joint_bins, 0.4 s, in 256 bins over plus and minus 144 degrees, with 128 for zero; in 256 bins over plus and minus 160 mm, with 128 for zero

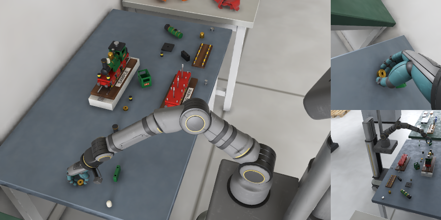R joints 3 47 26 77 -38 25 25, 633 161 12, 0 0 -100, 97 26 0, 22, tips 13 21 104, 20 57 106, 5 55 105. Torso joints 465. Base. Camera 142 649 1061, 22 -64 -74, -95 -31 -1

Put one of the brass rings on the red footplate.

128 128 128 128 128 128 128 46 128 127 128 128 124 128 128 128 127 128 128 128 128
